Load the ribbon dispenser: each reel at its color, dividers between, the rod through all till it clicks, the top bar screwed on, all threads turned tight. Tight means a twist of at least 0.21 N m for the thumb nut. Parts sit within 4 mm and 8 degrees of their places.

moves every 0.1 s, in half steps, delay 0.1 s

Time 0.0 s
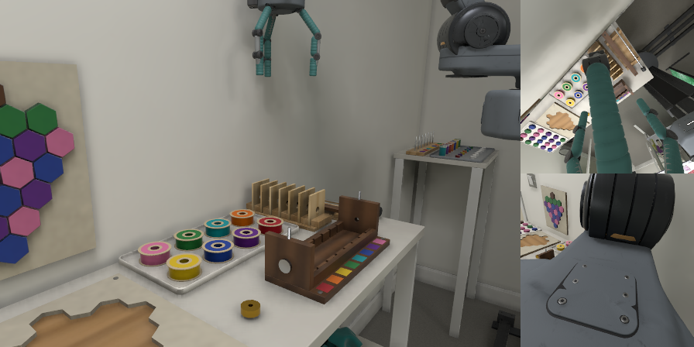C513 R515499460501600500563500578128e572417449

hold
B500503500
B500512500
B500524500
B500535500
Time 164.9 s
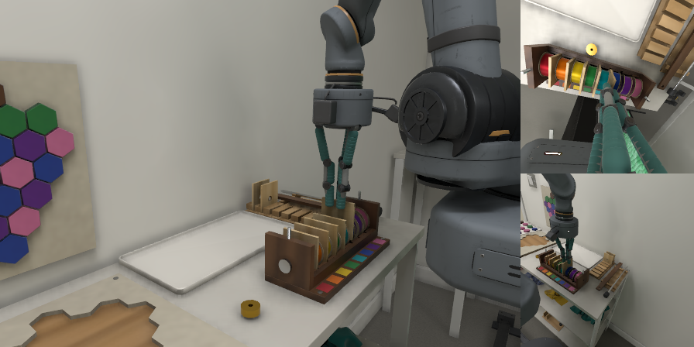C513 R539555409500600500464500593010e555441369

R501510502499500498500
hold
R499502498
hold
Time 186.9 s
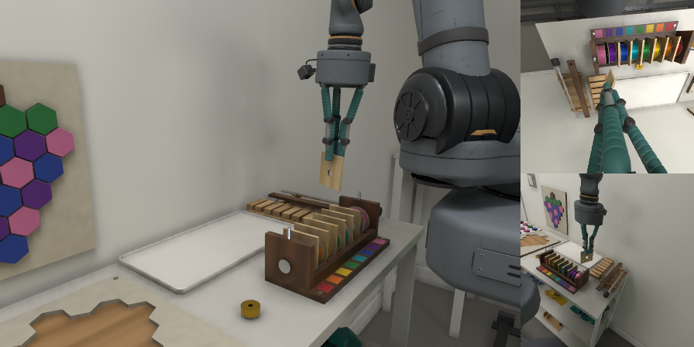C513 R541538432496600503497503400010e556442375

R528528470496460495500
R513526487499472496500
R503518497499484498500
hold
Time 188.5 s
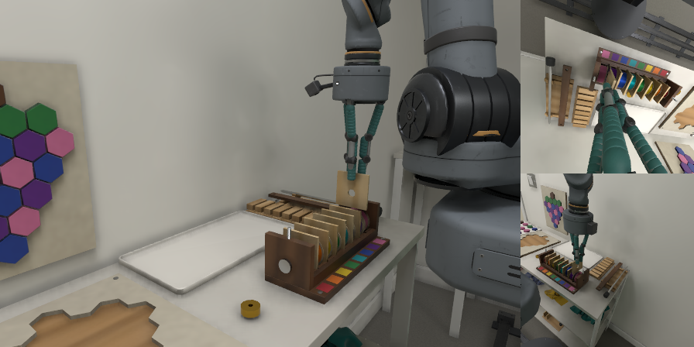C513 R549545423500600500536500407010e557442373

R500508500
R500506500
hold
hold
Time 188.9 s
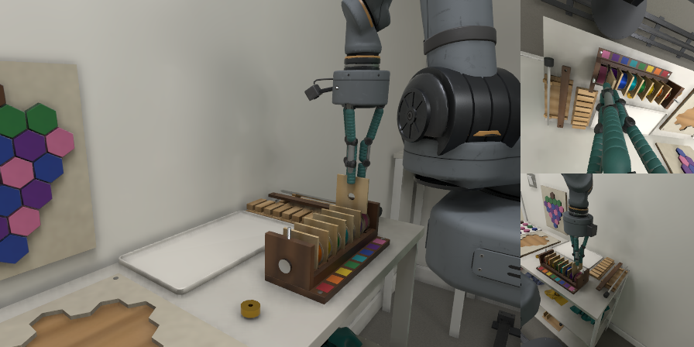C513 R549547423500600500536500407010e557442373

hold
R500518500
R500534500
R500538500
R500536500500500500500e500514519
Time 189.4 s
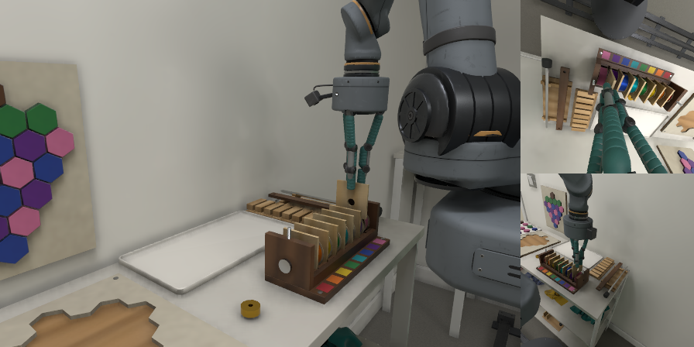C513 R549551422500600500536500407010e557442376

R502526499
R500514500
hold
R500502500
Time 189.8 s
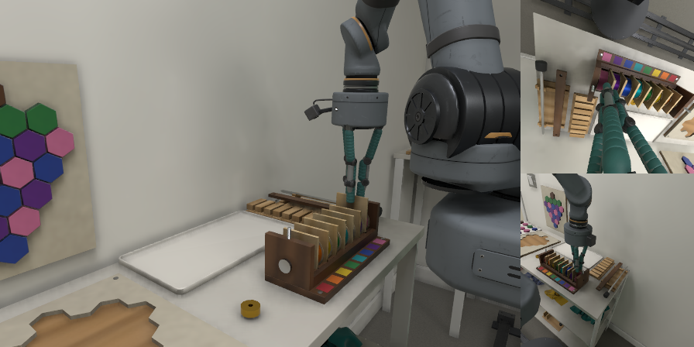C513 R550556423500600500536500407010e557444379

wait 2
R500500500
R500496500
R501498502
R501502502
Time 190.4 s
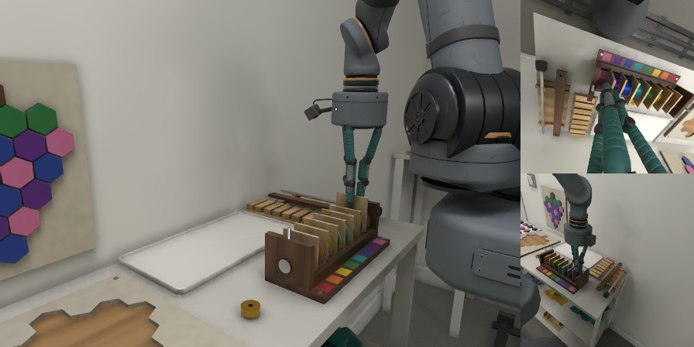C513 R549556423500600500536500407010e557444378

R500504500
R500506500
hold
hold
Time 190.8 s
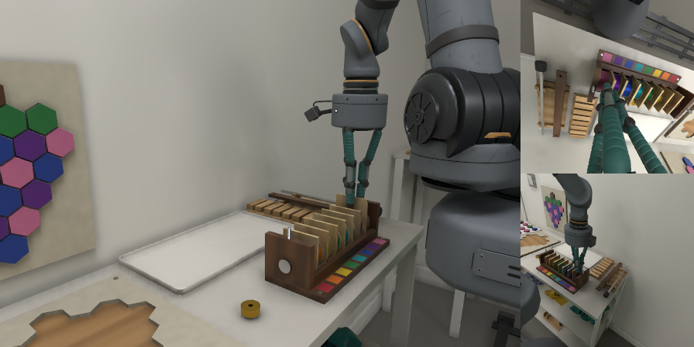C513 R550557423500600500536500407010e557445379

hold
R500506500
R500514500
R499516498
R500514500
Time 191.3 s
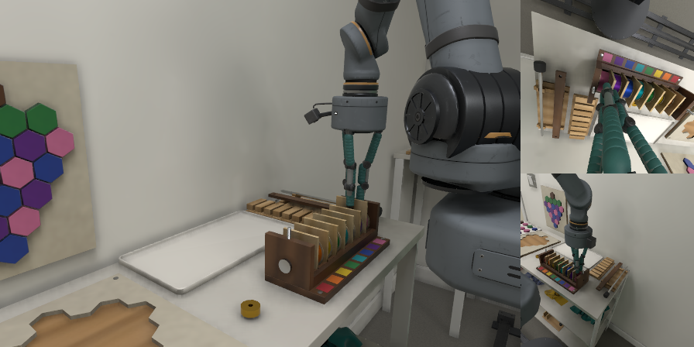C513 R550559423500600500537500407010e557445380

R502508499
hold
R500500500
hold
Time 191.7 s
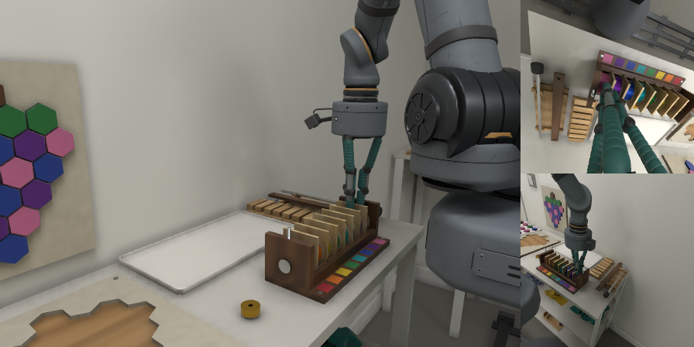C513 R550560423500600500536500407010e557446381

R498500501500500500514
R500500500
hold
hold
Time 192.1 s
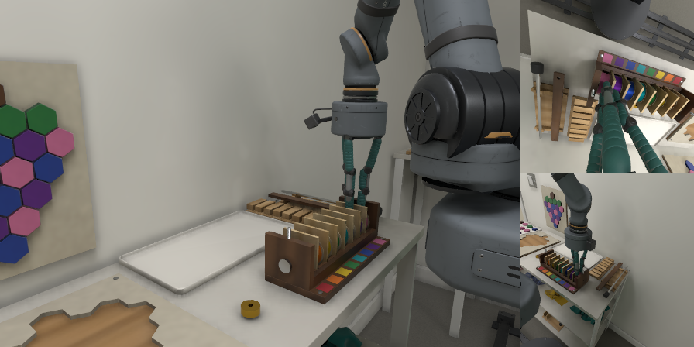C513 R550561423500600500537500407018e556446381

hold
hold
hold
R500498500
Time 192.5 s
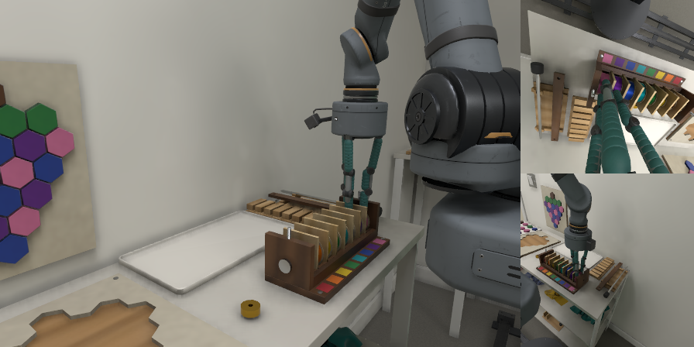C513 R550561423500600500536500407024e557446381

R500492500
R500474500500494500500
R499454503500486500500
R500434513499474498500
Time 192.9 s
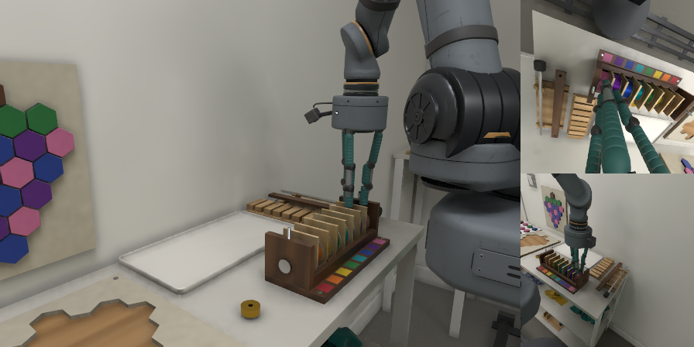C513 R550556423500600500539500408024e557445380

R501426529499462498500
R503444560498454501500
R504470589498450501500
R506502608500450500500
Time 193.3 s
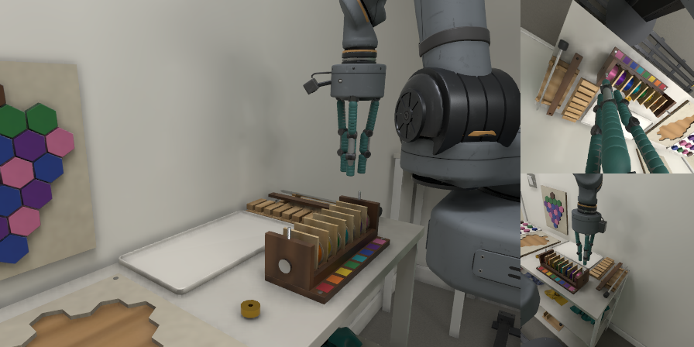C513 R550543432500600500565500424024e557443378

R505528612500450500500
R507554603500448500500
R507574597503448501500
R504584589503452501500
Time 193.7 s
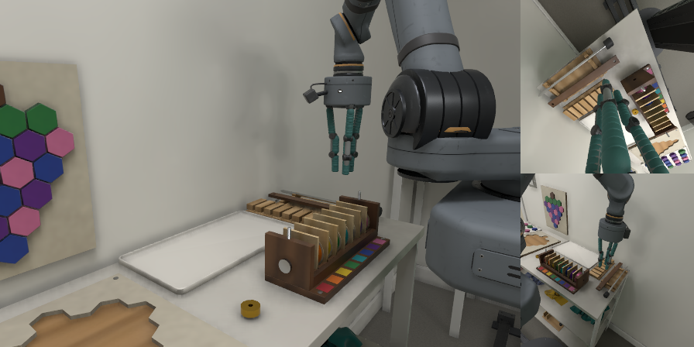C513 R551551455501600498589499454024e555449401

R503580579503456501500e499558587
R503562560504466501500e500550557
R504540539504478501500e502532537
R502520518503488501500
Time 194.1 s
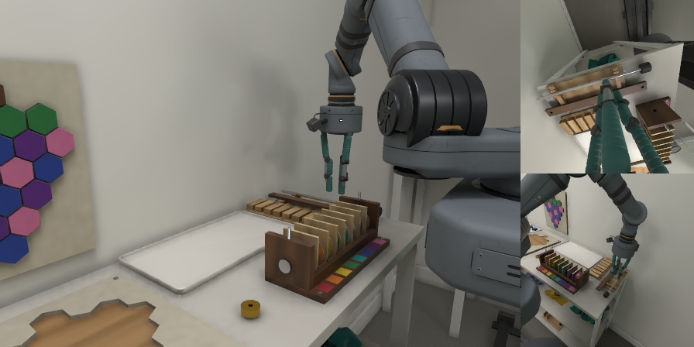C513 R552566470501600499598499481024e555461420

hold
hold
hold
hold
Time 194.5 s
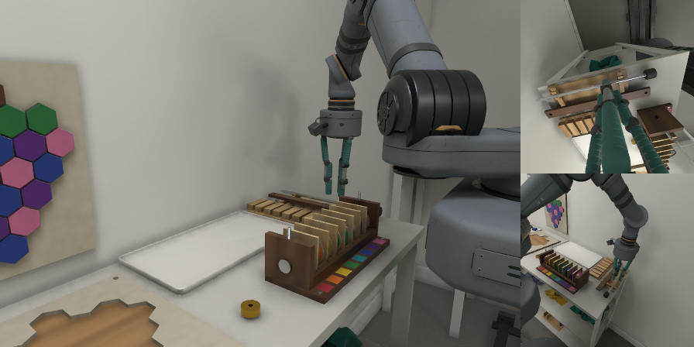C513 R552567472500600499599500485024e555462423

hold
hold
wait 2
R500510500500500500503
R500520500
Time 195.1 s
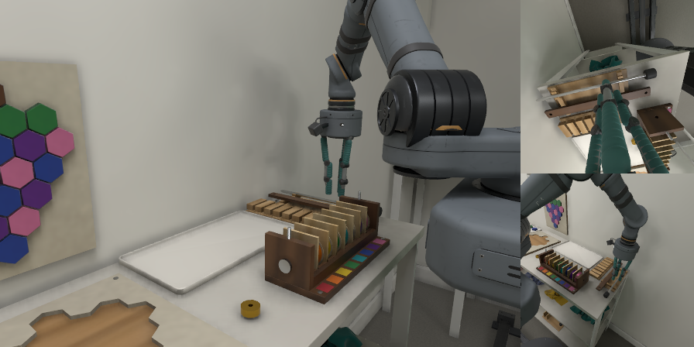C513 R552567472500600500599500485024e555462422

R500528500
R500532500
R500526500
R500518500
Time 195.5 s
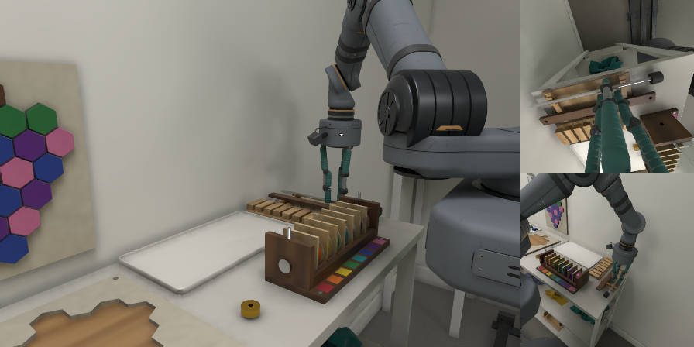C513 R552574472500600499599500485027e555465424

R500508500
hold
hold
R500500500500500500481
hold
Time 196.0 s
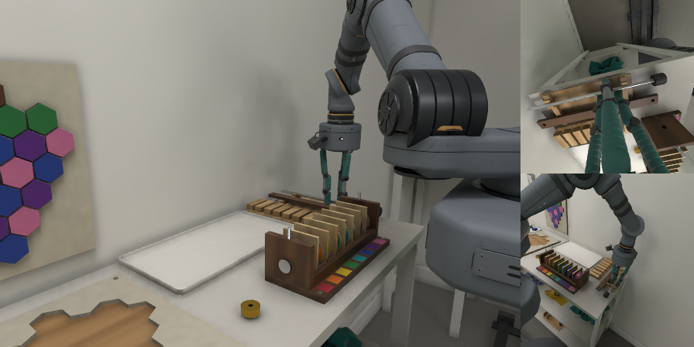C513 R552575472500600500599500485027e555466425

hold
hold
hold
hold
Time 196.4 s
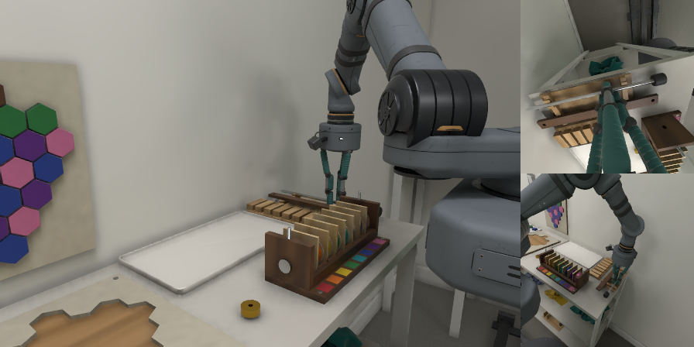C513 R552575472500600500599500485014e555466425

hold
hold
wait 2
R500496500
R500488500
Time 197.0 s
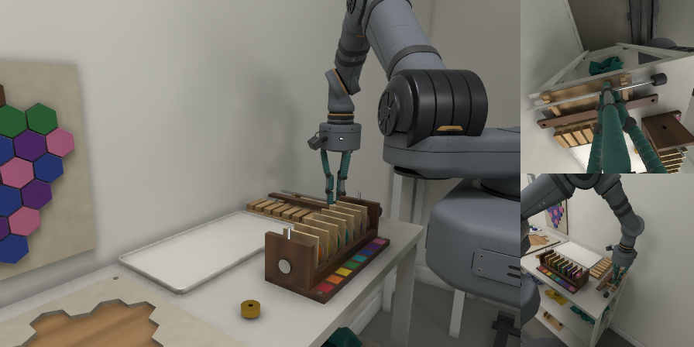C513 R552575472500600500599500485013e555466425

R502478499500494500500
R504468499500484500500
R510466499500472500500
R518474498500460500500
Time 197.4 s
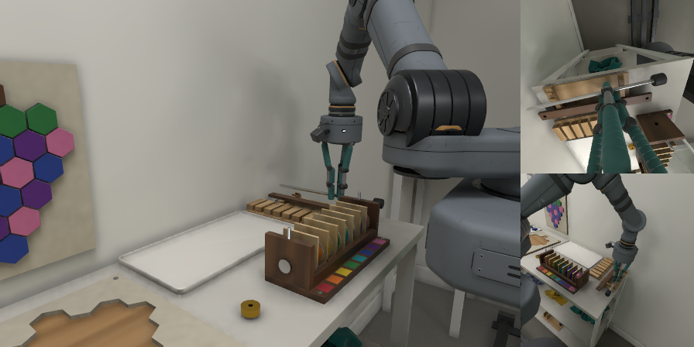C513 R553571472500600500600500490013e555464424

R530486496500452500500
R540494495499448498500
R544498494499448498500
R546500493499448498500
